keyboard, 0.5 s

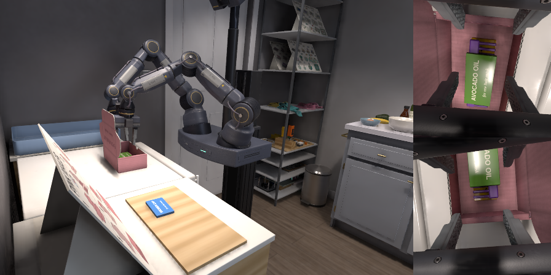R -397 344 1131, 20 94 -28, -81 0 -59, 60. L -349 337 1065, -7 100 -5, 80 9 59, 67. Base. Camera 1271, 1 27 96, 100 -5 0

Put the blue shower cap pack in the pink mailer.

L> d83 r21 s97
